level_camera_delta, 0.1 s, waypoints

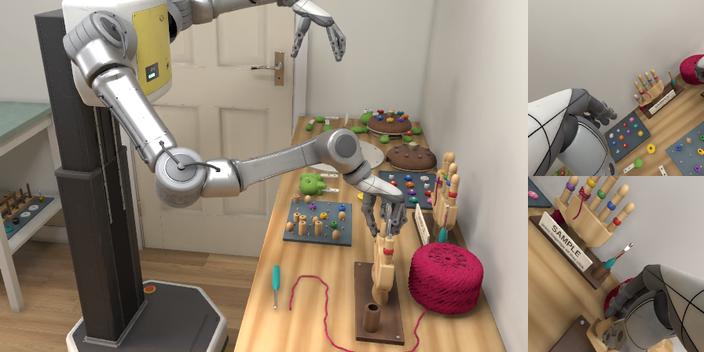R 272 611 993, 3 99 -15, 100 -3 2, 13, tips 16 35 134, 26 65 136, 7 64 136, -11 46 60. L 141 292 1377, 0 100 0, -98 0 22, 104, tips 9 10 133, 25 -112 135, 6 -113 135, -11 -113 131. Base. Camera 731, 0 43 90, 100 0 0

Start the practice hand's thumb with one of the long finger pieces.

R500501500500500500502t500499500i500501500m500501499r500500500 L500500500 B500500500
